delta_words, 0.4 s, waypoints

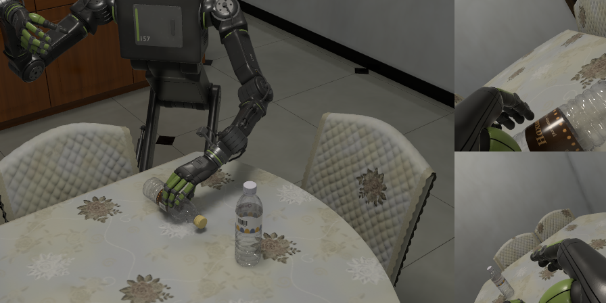R -454 650 1618, 92 35 -17, -14 -12 -98, 96, tips 15 -12 123, 21 106 124, 4 106 125, -13 107 122, -28 104 102. L -128 1030 1402, -36 90 -23, 67 42 61, 69, tips 15 -5 126, 21 -86 126, 4 -91 125, -13 -90 121, -28 -90 109. Camera 1079, 0 53 85, 100 -1 0

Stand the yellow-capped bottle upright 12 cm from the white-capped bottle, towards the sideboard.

R right 0 tipaway 0 L left 2 down 14 near 1 tipaway 0 close 20t500489498i500504500m500513500r500514500l500512500
